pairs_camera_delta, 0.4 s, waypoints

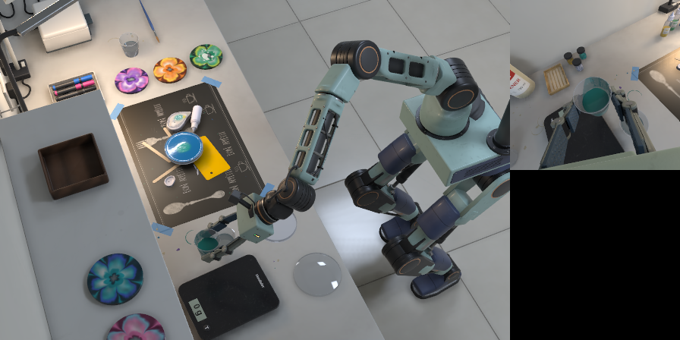R -111 182 1807, -73 45 51, -10 -81 57, 56. Camera 1732, -2 -57 -82

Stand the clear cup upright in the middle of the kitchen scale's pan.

position x=+54 y=+76 z=+5 rotation rx=-0.4 ry=-2.1 rz=-3.5 grip=-2
